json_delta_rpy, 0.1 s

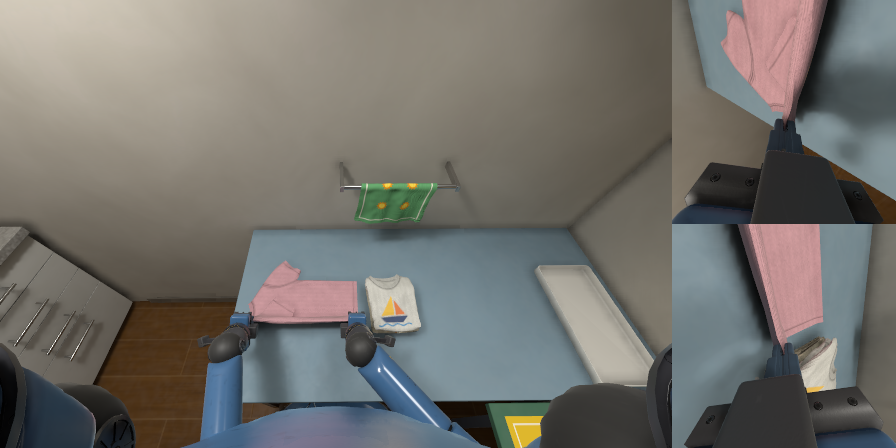R 384 -58 83, 57 0 -82, 82 0 57, 4. L 383 280 83, 57 10 -82, -82 4 -57, 4. Base. Head 0 52. Camera 106 0 930, 62 0 -78, 0 -100 0

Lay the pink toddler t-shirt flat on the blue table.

{"right": {"position": {"x": -6.9, "y": 0.2, "z": -7.6}, "rotation": {"roll": -0.2, "pitch": 0.2, "yaw": 0.0}, "grip": 0.00}, "left": {"position": {"x": -8.1, "y": 0.0, "z": -6.9}, "rotation": {"roll": 0.4, "pitch": 0.3, "yaw": 0.3}, "grip": 0.03}}
